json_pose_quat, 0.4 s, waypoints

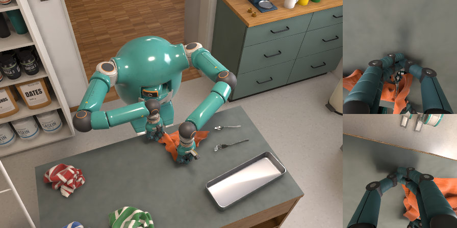R 387 -80 876, -1 1 -100, -30 95 1, 0, tips 0 -3 144, 12 3 145, -12 1 146. L 560 18 878, -1 0 -100, 30 -95 0, 0, tips 0 7 144, 12 1 144, -12 1 144. Base. Camera 1274 -280 2101, -62 20 -76, 32 95 -1
{"right": {"position": [0.387, -0.080, 0.876], "rotation": [0.003, 0.154, -0.988, -0.004], "gripper": 0.000, "thumb": [0.000, -0.003, 0.144], "index": [0.012, 0.003, 0.145], "middle": [-0.012, 0.001, 0.146]}, "left": {"position": [0.560, 0.018, 0.878], "rotation": [0.001, -0.988, -0.152, 0.005], "gripper": 0.000, "thumb": [0.000, 0.007, 0.144], "index": [0.012, 0.001, 0.144], "middle": [-0.012, 0.001, 0.144]}, "base": [0.000, 0.000, 0.000]}

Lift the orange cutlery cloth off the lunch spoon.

{"right": {"position": [0.388, -0.081, 0.885], "rotation": [0.004, 0.159, -0.987, -0.003], "gripper": 0.003, "thumb": [0.000, -0.018, 0.148], "index": [0.012, 0.021, 0.149], "middle": [-0.012, 0.018, 0.150]}, "left": {"position": [0.562, 0.019, 0.886], "rotation": [0.002, -0.987, -0.160, 0.003], "gripper": 0.005, "thumb": [0.000, 0.020, 0.147], "index": [0.012, -0.018, 0.148], "middle": [-0.012, -0.018, 0.149]}}
